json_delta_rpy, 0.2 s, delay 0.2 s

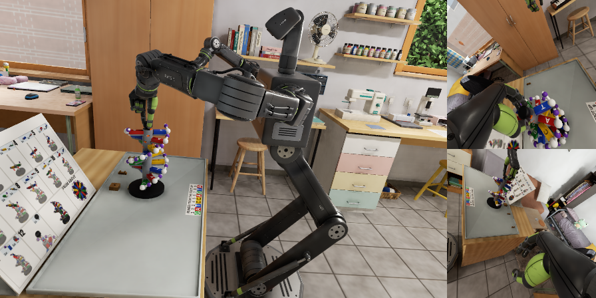R 359 -334 308, 0 0 -100, 71 70 0, 32, tips 15 23 124, 24 70 126, 6 70 125, -10 40 66, -21 39 60. L 489 168 260, 0 0 -100, -38 93 0, 22, tips 15 -28 124, 24 -65 126, 6 -65 125, -10 -43 56, -22 -41 51. Base. Camera 322 1056 547, -9 -92 -37, -99 5 11

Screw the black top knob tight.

{"right": {"position": {"x": -0.1, "y": -0.4, "z": -0.1}}, "left": {"position": {"x": 0.7, "y": 0.0, "z": -0.1}, "rotation": {"roll": -0.3, "pitch": -0.1, "yaw": -23.7}, "grip": 0.08}}
